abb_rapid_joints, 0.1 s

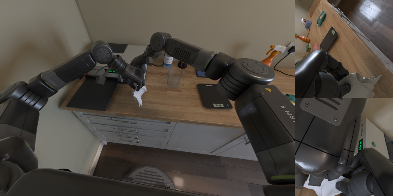R joints 90 3 -87 59 105 -58 -31, 536 125 1088, 4 0 -100, 15 99 0, 0, tips 16 35 125, 25 49 125, 3 50 127, -13 47 122, -28 48 109. L joints 69 47 -60 107 93 -70 -41, 448 120 1088, 23 0 -97, 3 100 0, 0, tips 14 -37 124, 23 -51 125, 4 -51 126, -12 -47 121, -28 -49 109. Torso joints 390. Base. Head 8 50. Camera 70 13 1478, 63 9 -77, 14 -99 0
T_ROB_R: MoveAbsJ [90.1,3.0,-87.4,58.8,104.5,-58.1,-30.8], vmax, fine, tool0;
T_ROB_R: g_MoveTo 0.0;
T_ROB_R: Set_thumb [15.5,35.4,125.2];
T_ROB_R: Set_index [25.1,49.4,125.4];
T_ROB_R: Set_middle [3.3,49.7,127.0];
T_ROB_R: Set_ring [-13.0,46.8,122.1];
T_ROB_R: Set_little [-28.0,48.5,109.4];
T_ROB_L: MoveAbsJ [69.1,46.7,-60.4,107.0,92.6,-70.5,-41.5], vmax, fine, tool0;
T_ROB_L: g_MoveTo 0.0;
T_ROB_L: Set_thumb [13.9,-36.6,123.9];
T_ROB_L: Set_index [22.9,-51.2,125.3];
T_ROB_L: Set_middle [4.2,-51.2,126.0];
T_ROB_L: Set_ring [-12.2,-46.8,121.4];
T_ROB_L: Set_little [-27.6,-49.0,109.3];
Set_torso [390.5];
Set_base [0.0,0.0,0.0];
Set_head [8.0,50.1];

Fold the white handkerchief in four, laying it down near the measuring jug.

T_ROB_R: MoveAbsJ [89.6,3.4,-87.1,59.1,104.6,-57.5,-30.8], vmax, fine, tool0;
T_ROB_R: Set_thumb [17.6,61.3,115.2];
T_ROB_R: Set_index [20.1,37.2,119.9];
T_ROB_R: Set_middle [4.6,40.3,122.2];
T_ROB_R: Set_ring [-13.0,46.5,121.9];
T_ROB_R: Set_little [-27.9,48.4,109.4];
T_ROB_L: MoveAbsJ [69.3,46.5,-60.8,107.1,91.9,-70.8,-41.1], vmax, fine, tool0;
T_ROB_L: Set_thumb [17.3,-57.1,115.6];
T_ROB_L: Set_index [20.4,-39.7,120.3];
T_ROB_L: Set_middle [4.7,-43.1,121.9];
T_ROB_L: Set_ring [-11.7,-44.8,120.4];
T_ROB_L: Set_little [-27.5,-49.8,109.3];
